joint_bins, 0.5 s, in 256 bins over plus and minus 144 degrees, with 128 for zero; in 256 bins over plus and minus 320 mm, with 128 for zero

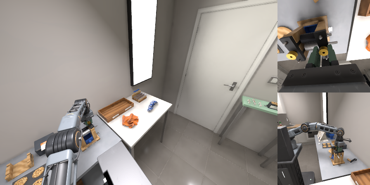R joints 110 60 42 0 78 152, -150 -589 184, 0 0 -100, -99 -15 0, 25. Torso joints 577. Base. Head -130 29. Camera -118 97 772, -56 -67 -49, -77 64 0

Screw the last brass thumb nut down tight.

128 128 128 128 128 129 148 128 128 128 128 128 128
